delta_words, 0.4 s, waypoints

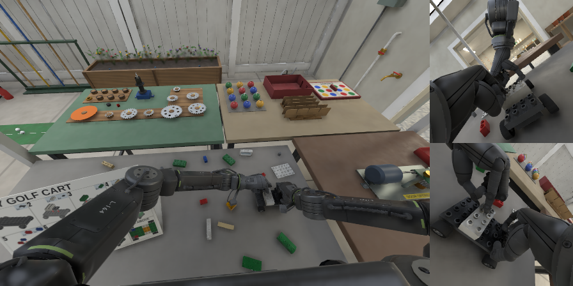R 276 639 255, 0 100 0, -7 0 100, 17, tips 15 19 91, 15 58 92, 6 38 53, -9 35 47, -18 35 43. L 217 615 266, 64 77 -5, -77 64 -5, 0, tips 18 -37 67, 14 -40 104, 5 -37 63, -8 -34 56, -19 -32 50. Base. Head -4 49. Camera 1433, 0 75 66, 100 0 0

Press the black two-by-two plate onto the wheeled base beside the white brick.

R up 5 tipaway 0 close 15t500515495i502484493m500500500r500500500l500500501 L down 5 near 1 tipaway 0t501499501i500504498m500500500r500500500l500500501 B500500500
